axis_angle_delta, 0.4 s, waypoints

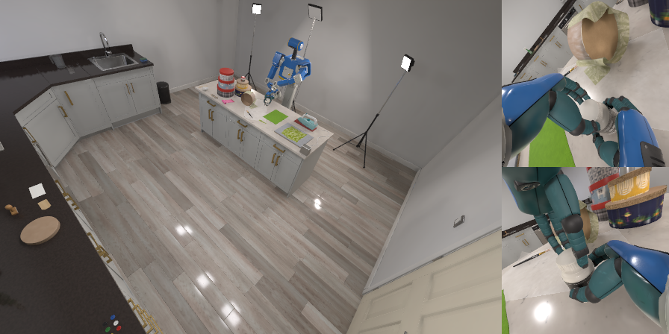R 539 31 43, 80 32 -50, 36 -93 -1, 55, tips 15 13 124, 20 82 125, 4 83 125. L 545 27 100, 0 1 -100, -98 18 0, 46, tips 13 -14 125, 22 -74 125, 5 -76 125. Base. Camera 2855 1558 1527, -57 -40 -72, -67 74 12

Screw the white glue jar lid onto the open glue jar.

right position: 0.0 0.0 0.1; rotation: 0.13 -0.11 0.98 0.1; gripper: 4.0; thumb: 0.4 4.4 -1.4; index: 0.0 -3.1 -0.7; middle: 0.1 -1.7 -0.3
left position: -0.4 0.1 -0.3; rotation: 0.00 0.01 -1.00 51.9; gripper: 3.1; thumb: 0.5 -4.5 -1.5; index: -0.2 2.8 -0.9; middle: 0.0 1.6 -0.5
base: 0.0 0.0 0.0
